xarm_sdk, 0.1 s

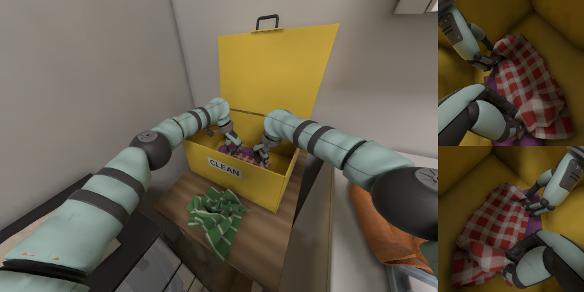R 667 40 47, -14 -30 -94, 56 76 -33, 3, tips 13 37 102, 18 51 105, 3 53 105. L 706 189 46, 2 33 -94, -10 94 32, 4, tips 12 -33 103, 18 -49 105, 4 -51 106. Base. Head 20 22. Camera 242 33 474, 72 32 -62, 33 -94 -10
right.set_servo_cartesian([666.6, 40.4, 46.5, -161.0, 3.2, 144.8])
right.set_gripper_position(30)
right.move_thumb(12.6, 36.6, 101.9)
right.move_index(17.9, 50.9, 104.8)
right.move_middle(3.3, 53.2, 105.2)
left.set_servo_cartesian([706.3, 188.6, 46.3, 161.1, 2.9, -174.9])
left.set_gripper_position(40)
left.move_thumb(11.6, -33.4, 103.5)
left.move_index(17.6, -48.8, 105.4)
left.move_middle(3.9, -50.8, 105.7)
base.move(0.0, 0.0, 0.0)
head.move(20.1, 22.1)

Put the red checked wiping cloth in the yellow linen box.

right.set_servo_cartesian([665.9, 36.1, 46.5, -160.7, 3.3, 144.7])
right.set_gripper_position(49)
right.move_thumb(13.1, 29.1, 103.3)
right.move_index(17.9, 51.3, 104.2)
right.move_middle(3.3, 53.1, 104.5)
left.set_servo_cartesian([706.3, 192.2, 47.3, 160.9, 3.0, -174.7])
left.set_gripper_position(134)
left.move_thumb(12.7, -25.2, 104.5)
left.move_index(17.6, -53.3, 105.3)
left.move_middle(3.4, -53.1, 105.3)
base.move(0.1, 0.2, 0.0)
